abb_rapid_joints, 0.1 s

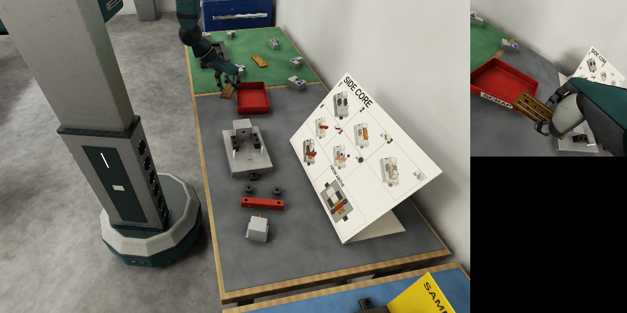R joints 92 62 120 -40 5, 64 -459 131, 5 -2 -100, -11 -99 2, 22, tips 15 20 124, 16 70 125, 6 45 63. Torso joints 936. Base. Camera -844 -577 710, 69 7 -72, 10 -99 0
MoveAbsJ [91.9,62.1,120.3,-40.5,5.3], vmax, fine, tool0;
g_MoveTo 21.8;
Set_thumb [15.0,20.3,124.3];
Set_index [15.5,69.6,125.4];
Set_middle [6.3,44.7,63.2];
Set_torso [936.4];
Set_base [0.0,0.0,0.0];

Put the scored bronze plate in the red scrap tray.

MoveAbsJ [92.0,61.9,120.5,-40.4,5.3], vmax, fine, tool0;
g_MoveTo 6.4;
Set_thumb [16.3,37.3,120.4];
Set_index [17.3,52.9,120.8];
Set_middle [6.3,44.8,63.1];
Set_base [48.3,0.0,-0.1];
